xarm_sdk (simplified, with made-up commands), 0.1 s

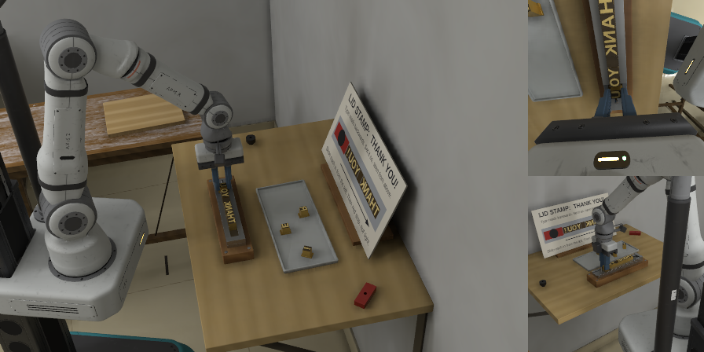R 382 189 64, 0 0 -100, -95 -32 0, 17. Camera 725 -1154 1242, -13 75 -64, 99 13 -5
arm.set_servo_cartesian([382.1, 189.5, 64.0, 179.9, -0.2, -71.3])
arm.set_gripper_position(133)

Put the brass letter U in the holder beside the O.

arm.set_servo_cartesian([384.8, 181.0, 62.8, 180.0, -0.2, -71.3])
arm.set_gripper_position(2)
